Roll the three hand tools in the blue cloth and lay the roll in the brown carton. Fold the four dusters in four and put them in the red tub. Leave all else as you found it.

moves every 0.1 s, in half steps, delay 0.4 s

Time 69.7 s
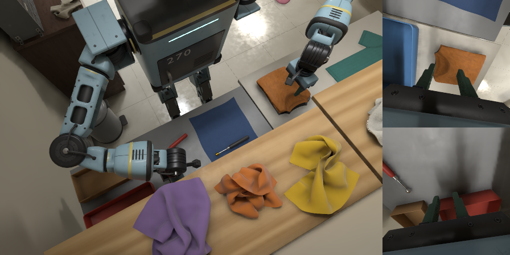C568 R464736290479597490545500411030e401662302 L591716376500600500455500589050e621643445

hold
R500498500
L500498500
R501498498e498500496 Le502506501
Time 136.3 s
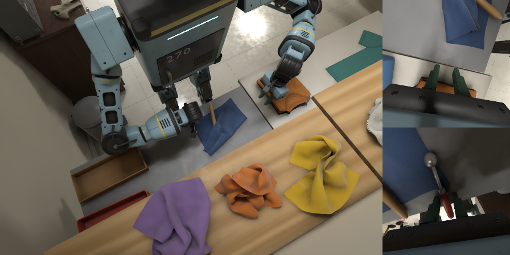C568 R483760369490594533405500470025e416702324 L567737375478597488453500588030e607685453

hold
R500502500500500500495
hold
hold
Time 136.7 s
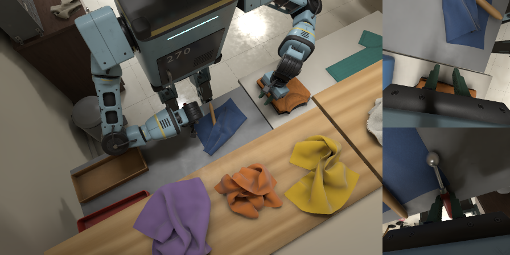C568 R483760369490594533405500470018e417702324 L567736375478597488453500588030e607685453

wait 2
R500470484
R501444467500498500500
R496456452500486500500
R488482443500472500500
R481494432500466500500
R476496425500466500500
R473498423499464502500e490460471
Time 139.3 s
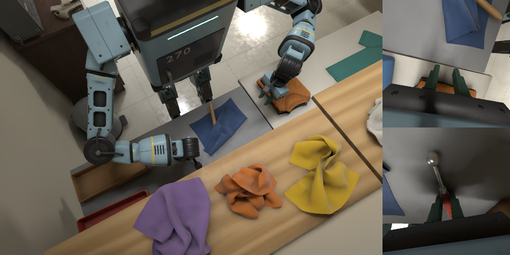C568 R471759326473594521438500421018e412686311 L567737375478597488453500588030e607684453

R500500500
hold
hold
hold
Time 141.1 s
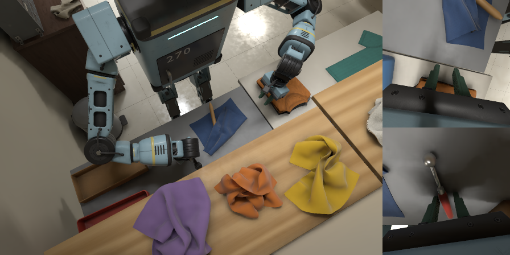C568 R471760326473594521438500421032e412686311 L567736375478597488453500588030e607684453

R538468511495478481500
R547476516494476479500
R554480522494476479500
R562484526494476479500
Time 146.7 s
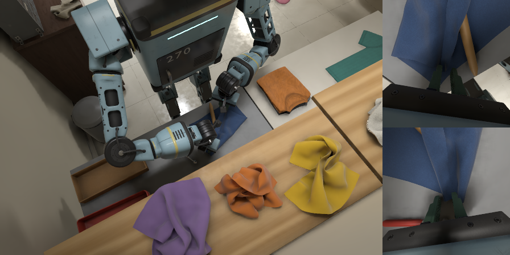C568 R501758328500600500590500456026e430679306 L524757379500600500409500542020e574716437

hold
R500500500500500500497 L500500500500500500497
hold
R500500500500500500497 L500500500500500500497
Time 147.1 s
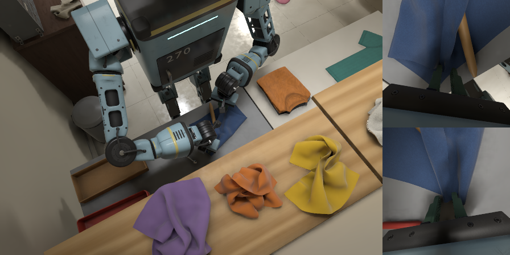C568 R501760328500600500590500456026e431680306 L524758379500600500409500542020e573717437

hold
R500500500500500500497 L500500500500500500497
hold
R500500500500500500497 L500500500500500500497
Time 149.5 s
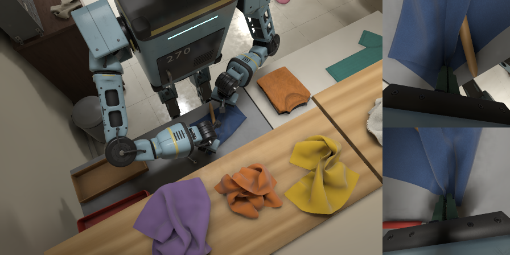C568 R501760328500600501590500456005e431680306 L524758379500600500409500542002e573717437

R502482494500508500500 L517470486500508500500e525486474
R504484493500508500500 L518476484500510500500e537478466
R505488491500510500500 L521478481500510500500e541472464
R506490490500510500500 L524478478500512500500e541470464
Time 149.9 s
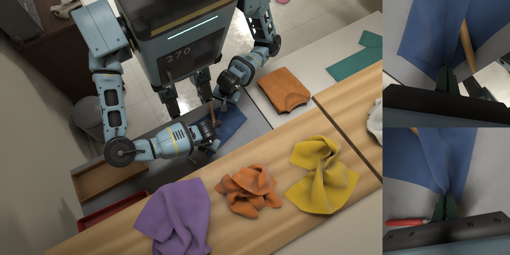C568 R501756328500600501588500452004e430679305 L525752377500600500411500545002e574716435

R507490488500510500500 L526482478500512500500e542466465
R507490488500512500500 L528484476502512501500e543462468
R507490485500512500500 L530486473502512501500e541460469
R509492484500510500500 L533488470500512500500e537460474
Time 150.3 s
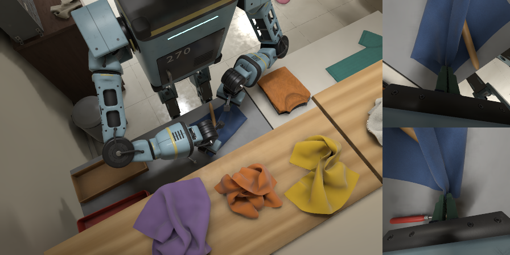C568 R502753326500600501585500447004e430678305 L529746374500600499414500551002e581712428

R509496484500510500500 L537492468500512500500e531468482
R510496482498510499500 L536494470500510500500
R503500490500506500500 L521498481500506500500
R501500496
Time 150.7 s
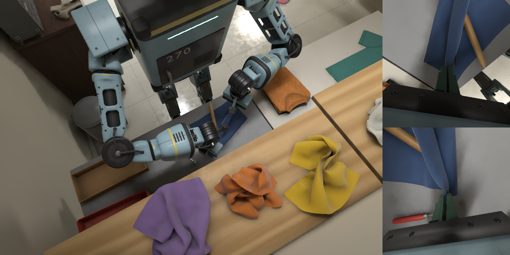C568 R504751323500600500580500439004e430677304 L536742368500600500419500559002e590704421

L500500500
hold
hold
R502500494498506499500 L513506485498506499500
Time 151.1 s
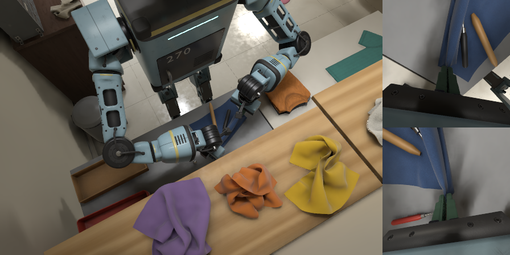C568 R505750320500600501576500435004e431677304 L542741362500600500423500564002e595698418

R506500487498510499500 L524510471497512497500
R507502482498512499500 L528512463497512497500
R509502484497512497500 L528512463497512497500
R510502482496512499500 L525512464495514496500
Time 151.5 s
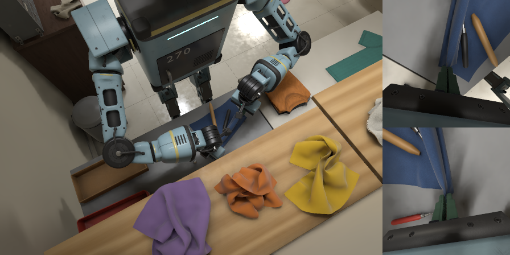C568 R505750320500600500575500434004e431677304 L543741362500600499424500565002e595698418

R510500482496512499500 L525512464494514498500
R510500482497512497500 L525512464494514498500
R510502482498512499500 L525512464495512496500
R510504482498510499500 L524512462497512497500
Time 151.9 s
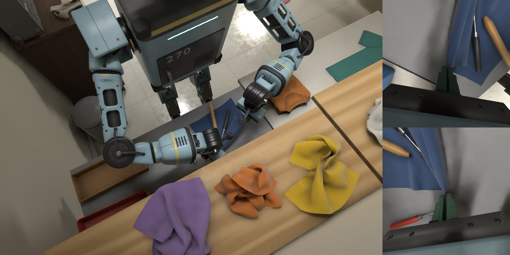C568 R507750316502600498569498428004e432677304 L549744354502600497430503572002e597696416

R510504482498510499500e508494499 L521514463498512499500
R510504479500512500500 L521514463502512501500
R510504479502512501500 L522514464503510503500
R510508482504510501500 L521516466504510501500
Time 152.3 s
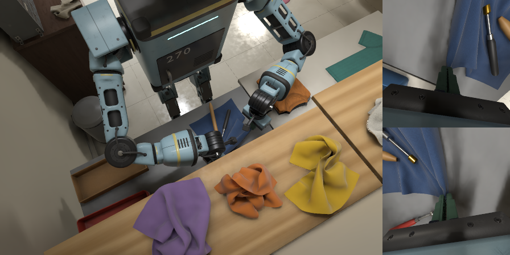C568 R509751313502600497563496422004e433677305 L554746347504600494437507577002e597695413

R511508481503510500500 L520514464504510501500
R512508479503510500500 L520514464504510501500
R512510479502510501500 L520516464504510501500
R511512478502510501500 L520516464504510501500
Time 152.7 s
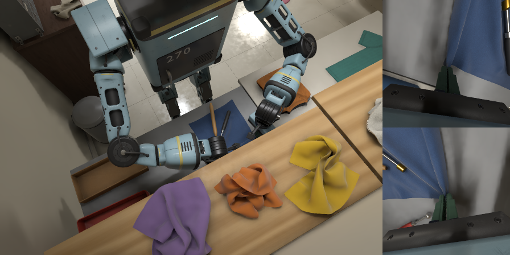C568 R511752308502600497556496417004e435677305 L558749339502600494444506583002e596693409

R511510481502510501500 L517516467503510503500
R507506488 L511508481502506501500
L502502494
hold
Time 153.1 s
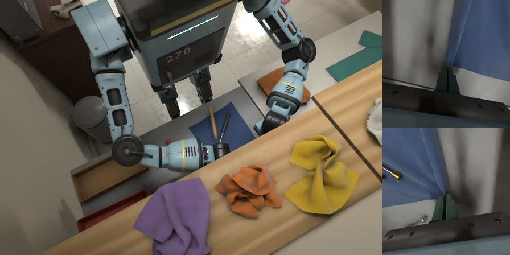C568 R514754303501600499548499413004e438678306 L563753330501600498451502587002e594692402

hold
hold
hold
R501502496504500501500 L506504492504500501500
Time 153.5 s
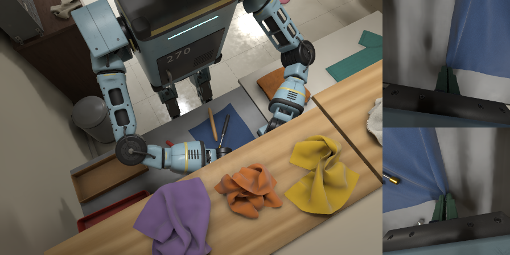C568 R515755301500600500545500411004e441678306 L565755326500600500455500589002e592691399

R502506494507500504500 L511506483507500504500
R505508494509500505500 L512506479509500505500
R505508494509500505500 L511506481509500505500
R505506494507500504500 L511506483507500504500
R502506494507500504500 L511506483507500504500
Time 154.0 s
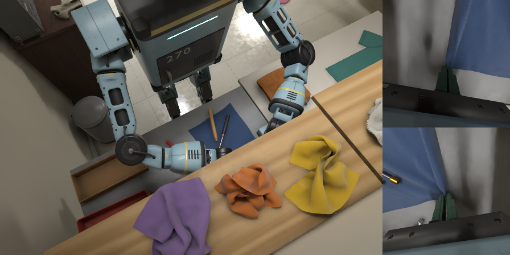C568 R515755301500600501545501411004e441678307 L566755326500600501455499589002e592691398

R505506494507500504500 L511506481507502504500
R505506494507500504500 L511506483507500504500
R503504497 L508504491
R501502498502500501500
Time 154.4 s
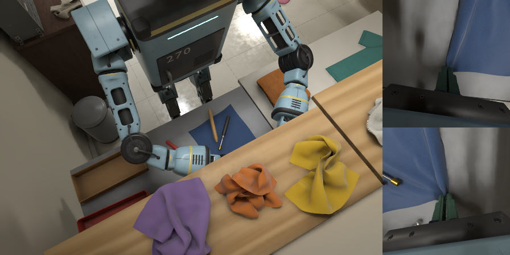C568 R516757300497600507545508411004e445679308 L568756322496600507455492589002e588690392

hold
hold
hold
R498500499500500500520 L501500498500500500523
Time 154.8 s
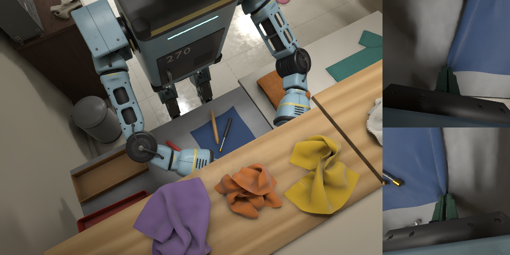C568 R517758299494599513545514412004e449679309 L570758318494599512455486588002e585688387

hold
L500500500
hold
hold
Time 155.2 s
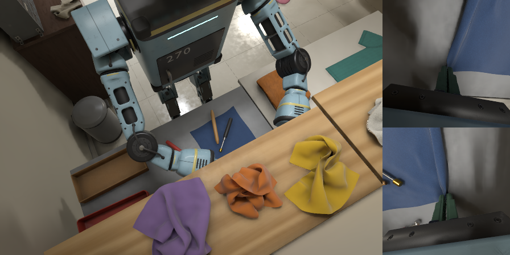C568 R517758299494599513545514412004e449679309 L570758318494599512455487588002e585688387

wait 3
R500480500488498495510 L500484500488500493500
R500460500478496489500 L497468503475500487500
R499458507475492487500 L494466513469500487500
R499470517479488488500 L492474525474500491500
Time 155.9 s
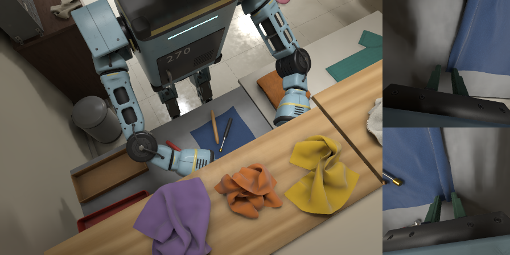C568 R517758298494599513545514412024e449679309 L570758318494599512455487588025e585688387

R501478540488478493500e482486490 L498480546484502500500
R506482565496470499500e502490494 L507484569494502508500
R513488587499466504500e519498503 L518488591497500510500e553488589
R517494601499464504500e530506507 L520490600498500512500
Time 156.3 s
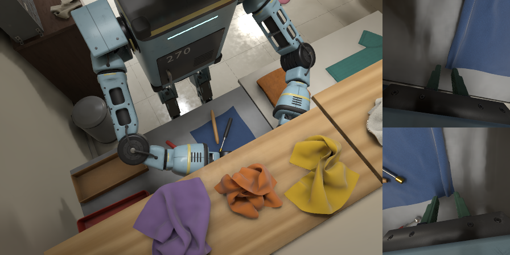C568 R517752299500600499548499413034e442677306 L570752319501600496454504589025e591689395

R520494598500464503500 L519484592500502513500
R515500591505464504500 L517482582503502513500
R516502584505466504500 L516476571503500513500
R517508582506466505500 L514474567503500513500
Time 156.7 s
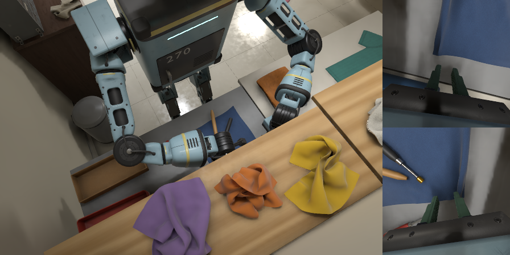C568 R518748312503600494565493425034e441675305 L571749334499599488455510589025e602689412

R519512584506466505500 L515470563504502514500
R518512575506468502500 L515468554504502514500
R511508546504480501500 L509478533
hold
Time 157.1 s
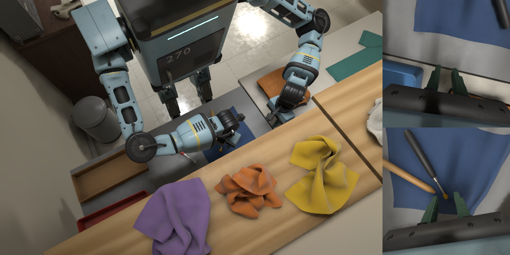C568 R521747330503600496582495442034e449677308 L575745351491599488455507589025e610683431

R500500500
R500500500500500500500
hold
hold
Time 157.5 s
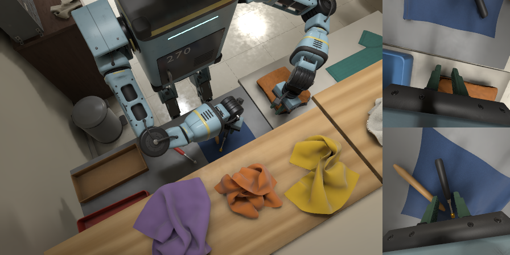C568 R525750348501600500593499464034e457679312 L578738364482598490455501589025e614676442

R500512500
R500524500
R500530500
R500530500
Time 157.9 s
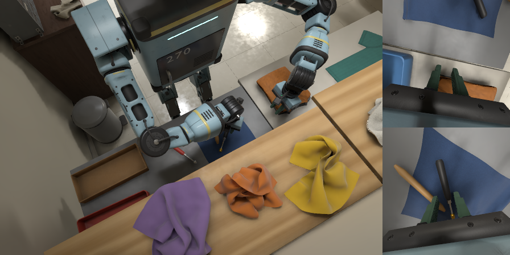C568 R525750348500600500594500465034e458679312 L578738364482598490455500589025e614676442

R500530500
R500528500
R500516500
hold
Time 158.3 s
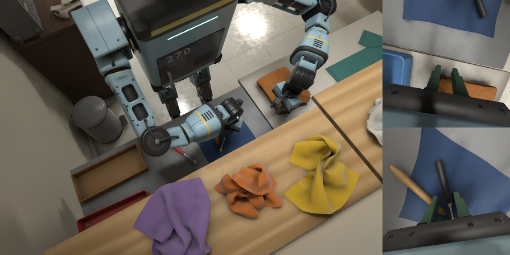C568 R525753348500600500593500465034e458681314 L578738364482598490455500589025e614676442

hold
R500500500500500500496
hold
R500500500500500500496
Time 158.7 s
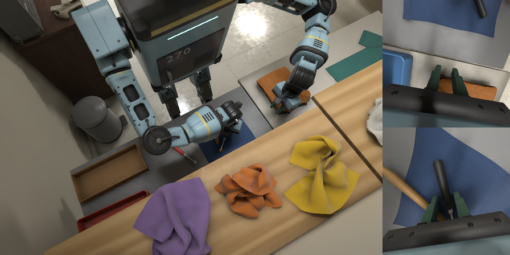C568 R525759348500600500594500465034e458684315 L578738364482598490455500589025e614676442

hold
R500500500500500500496
hold
R500500500500500500496
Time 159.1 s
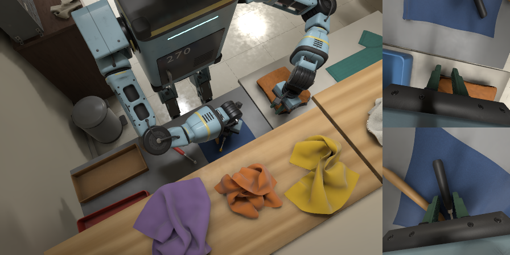C568 R525759348500600500594500465026e458684315 L578738364482598490455500589025e614676442

hold
R500500500500500500496
hold
hold
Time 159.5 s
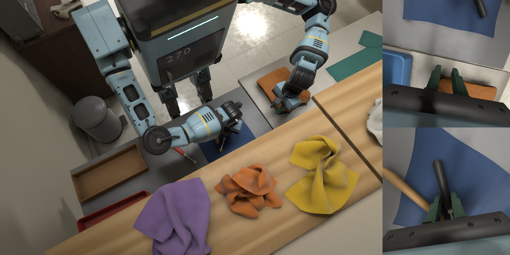C568 R525759348500600500594500465018e458684315 L578738364482598490455500589025e614676442

hold
R504470493
R504446485500502500500e503466481
R507458480500514500500
R508484478502526501500
R509496474502530501500
R512496471500532500500
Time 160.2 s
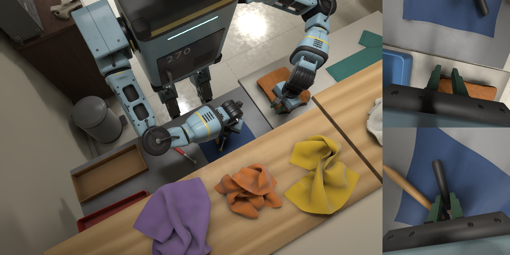C568 R526757347501600500594500465018e458683314 L578739364482598490455500589025e614676442

R511498468498532499500
R513498466498532499500
R511500465500532500500
R511500465500532500500
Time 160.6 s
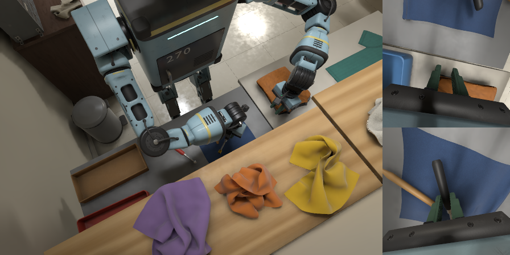C568 R527751342500600501587500450018e457680313 L578739364482598490455500589025e614676442

R513508466500532500500
R513516466500532500500
R513530466500532500500
R514536468498528499500
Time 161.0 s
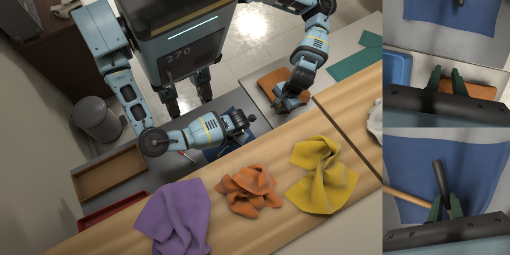C568 R530751334500600500569500428018e457680313 L578738364482598490455500589025e614676442

R510524479498518499500
hold
hold
hold
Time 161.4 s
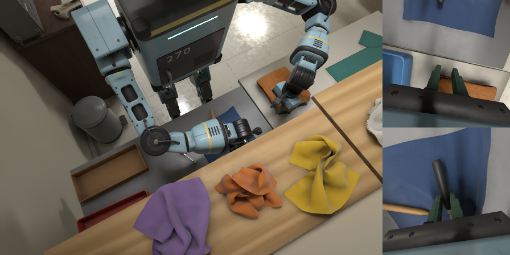C568 R533756326500600501550501413018e458682315 L578738364482598490455500589025e614676442

hold
R500502500
R500504500
R500504500
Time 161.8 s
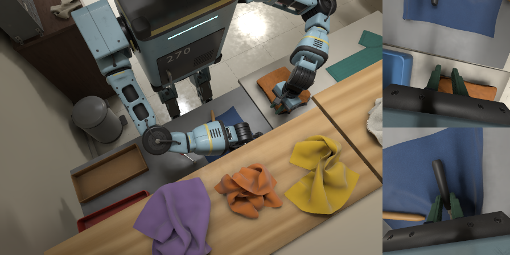C568 R534758325500600500545500411018e459684316 L578738364482598490455500589025e614676442

R500504500
R500504500
R500504500
R500504500
R500506500
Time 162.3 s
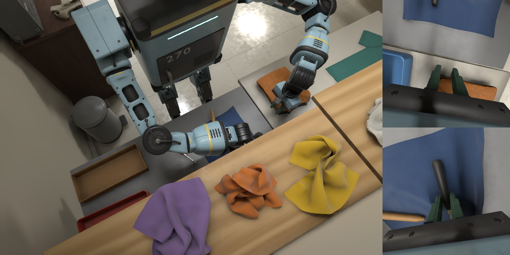C568 R534758325500600500545500411018e459684316 L578738364482598490455500589025e614676442

hold
R500500500
hold
hold
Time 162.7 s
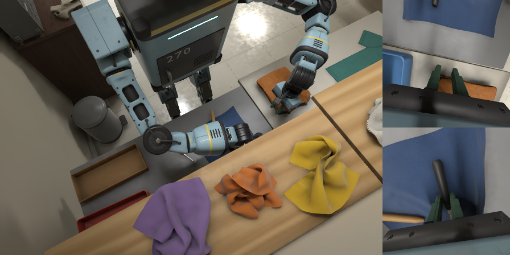C568 R534759325500600500545500411018e459684316 L578738364482598490455501589025e614676442

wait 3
R500500500500500500510
R500500500500500500508
hold
hold
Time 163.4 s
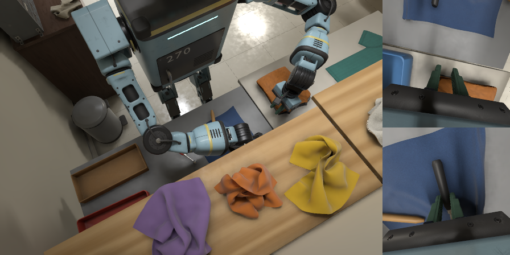C568 R534759325500600500545500411018e459684316 L578738364482598490455500589025e614676442

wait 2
R498470499500496500500
R497446500500490500500
R493454505499480502500
R488478514500472503500
